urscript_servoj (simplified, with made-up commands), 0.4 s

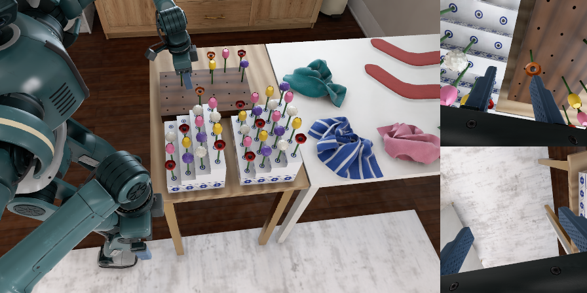R joints -7 98 26 125 -72 100 -141, 314 -363 318, 0 0 -100, 0 100 0, 110. L joints 99 40 -96 115 -91 85 -104, 425 129 239, 14 -1 -99, -2 100 -1, 44. Torso joints 403. Base. Camera 418 -599 945, 9 55 -83, 99 -11 3
right: servoj([-0.1308, 1.7107, 0.4570, 2.1865, -1.2649, 1.7495, -2.4578])
right: rq_move(0)
left: servoj([1.7332, 0.7053, -1.6692, 2.0151, -1.5943, 1.4779, -1.8133])
left: rq_move(153)
set_torso([0.403])
set_base([0.000, 0.000, 0.0000])

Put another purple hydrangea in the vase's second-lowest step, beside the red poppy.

right: servoj([-0.1292, 1.7130, 0.4586, 2.1853, -1.2622, 1.7512, -2.4578])
left: servoj([1.7390, 1.0231, -1.7195, 2.1341, -1.6243, 1.4525, -2.0108])
set_torso([0.402])
